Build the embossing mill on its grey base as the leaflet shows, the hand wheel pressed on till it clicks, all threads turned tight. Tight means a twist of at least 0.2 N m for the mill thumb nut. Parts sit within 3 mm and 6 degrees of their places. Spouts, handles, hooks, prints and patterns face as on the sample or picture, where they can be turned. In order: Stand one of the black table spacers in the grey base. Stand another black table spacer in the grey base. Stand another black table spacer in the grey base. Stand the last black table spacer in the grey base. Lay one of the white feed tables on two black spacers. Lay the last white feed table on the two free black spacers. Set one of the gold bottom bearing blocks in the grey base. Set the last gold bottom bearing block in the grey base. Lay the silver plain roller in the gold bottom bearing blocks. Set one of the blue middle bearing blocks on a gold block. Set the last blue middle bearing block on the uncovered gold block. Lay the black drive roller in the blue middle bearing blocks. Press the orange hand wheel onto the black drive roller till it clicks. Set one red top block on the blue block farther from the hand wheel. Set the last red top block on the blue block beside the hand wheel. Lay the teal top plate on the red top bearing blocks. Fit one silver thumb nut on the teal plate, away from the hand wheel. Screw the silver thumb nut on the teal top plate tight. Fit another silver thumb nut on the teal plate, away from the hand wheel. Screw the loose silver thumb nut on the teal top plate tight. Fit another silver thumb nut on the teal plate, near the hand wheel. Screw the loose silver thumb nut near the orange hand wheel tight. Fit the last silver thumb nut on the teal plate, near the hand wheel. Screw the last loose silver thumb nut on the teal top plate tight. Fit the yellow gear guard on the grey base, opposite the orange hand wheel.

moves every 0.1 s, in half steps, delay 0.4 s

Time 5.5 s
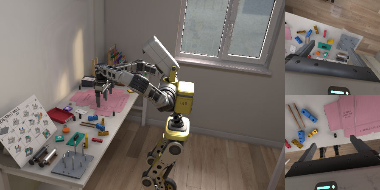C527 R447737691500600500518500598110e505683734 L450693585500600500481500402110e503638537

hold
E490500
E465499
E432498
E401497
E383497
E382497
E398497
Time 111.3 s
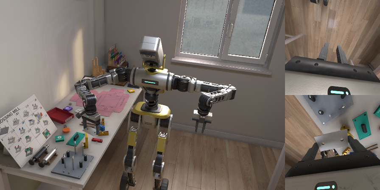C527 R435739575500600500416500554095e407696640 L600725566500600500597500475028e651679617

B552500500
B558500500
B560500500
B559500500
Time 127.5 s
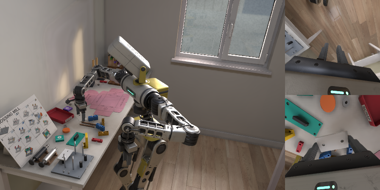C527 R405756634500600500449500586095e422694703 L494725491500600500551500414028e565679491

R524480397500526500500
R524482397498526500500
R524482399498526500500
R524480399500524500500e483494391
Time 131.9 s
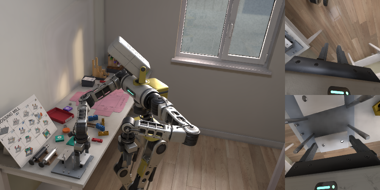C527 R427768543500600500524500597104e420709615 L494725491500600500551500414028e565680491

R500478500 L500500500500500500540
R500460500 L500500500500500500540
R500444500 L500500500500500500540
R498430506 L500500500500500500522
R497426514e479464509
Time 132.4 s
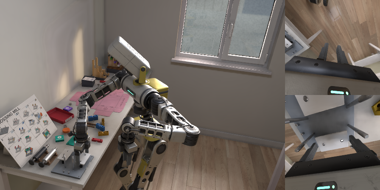C527 R427765543500600500525500597104e420708615 L494725491500600500551500414039e565680491

R490436531
R485450551
R482462571
R477472587
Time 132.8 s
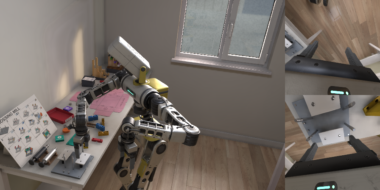C527 R426751545500600500525500597104e417702616 L494725491500600500551500414090e565680491

R474480597e464484592
R472482600e468474598
R474482601e478480599
R474484599e486484601
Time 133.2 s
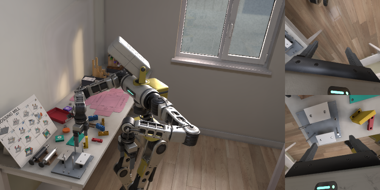C527 R423743557500600500524501597104e411700625 L494725491500600500551500414090e565680491

R472482598
R472482600
R474482601
R474482599
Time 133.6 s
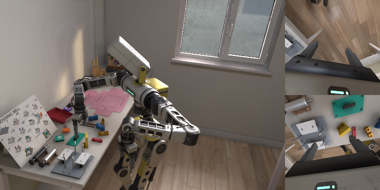C527 R416738582499600499524501597104e404695652 L494725491500600500551500414090e565680491

R474482599
R474482599
R472482598
R472482598
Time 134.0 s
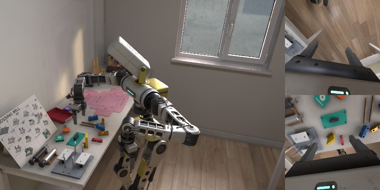C527 R410733604500600499524501597104e406692675 L494725491500600500551500414090e565680491

R474480599
R474480597
R477484587
R479488573502500498500
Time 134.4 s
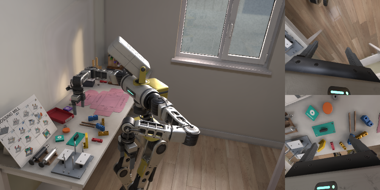C527 R404729626500600499524501597104e416687696 L494725491500600500551500414090e565680491

R485490551
R492494530
R497498514
hold
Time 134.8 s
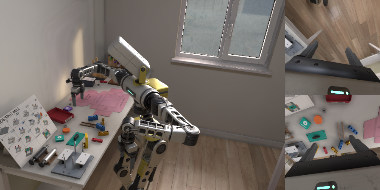C527 R399726645500600500524500597104e428682710 L494725491500600500551500414090e565680491

hold
hold
B500500498
B500500490
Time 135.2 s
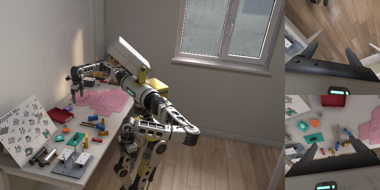C527 R398725649501600500524500597104e431681713 L494725491500600500551500414090e565680491

B500500478
R500500502 B500500466
L498500502 B500500456
B500500448
L498500500 B500500440
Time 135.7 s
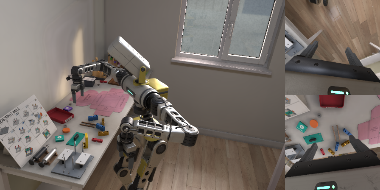C527 R399725652500600501526499596104e432681713 L491725492500600500549500413090e564680491

R500500502 B500500433
B500500428
B500500425
B500500424
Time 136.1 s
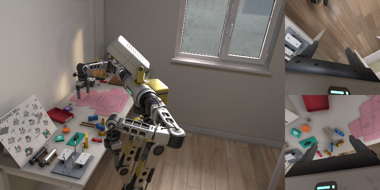C527 R407725671501600500542499591104e451681727 L471725498500600500534500406090e541680484

B500500424
B500500426
B500500429
B500500434
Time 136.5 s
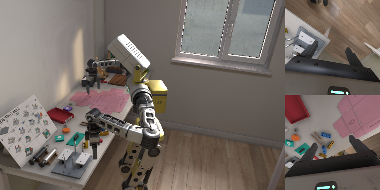C527 R421725692501600500559500580104e472681737 L449725509500600500514500401090e518680482

B500500442
B500500450
B500500459
R499500498 B500500470
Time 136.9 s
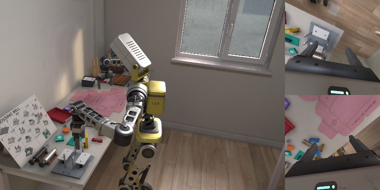C527 R443725713501600500578500563104e508681744 L425725529501600500489500401090e482680486

L502500499 B500500481
hold
R499500499 L500500497
hold
